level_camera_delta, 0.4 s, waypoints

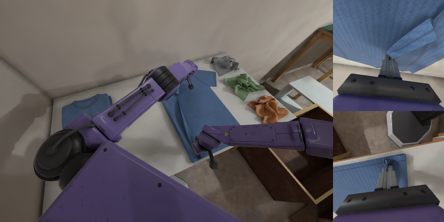R 161 637 165, 0 100 -1, -93 0 -37, 4. L 80 620 647, -20 87 46, -93 -1 -38, 3. Base. Head 29 57. Camera 1470, 0 84 54, 100 0 0

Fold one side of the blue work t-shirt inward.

R507509503500500500497 L521526508504500500497 B500500500
